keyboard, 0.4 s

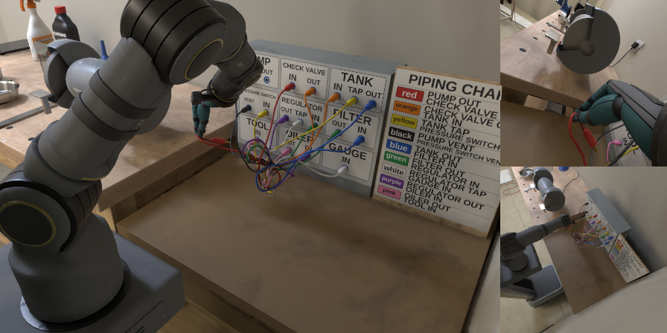R -116 384 794, -20 98 -2, -48 -8 87, 0, tips 13 34 105, 14 43 105, 6 38 53. Base. Camera 550, 0 51 86, 100 1 0

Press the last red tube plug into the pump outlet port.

> a8 f28 s13 k5 e2 j8
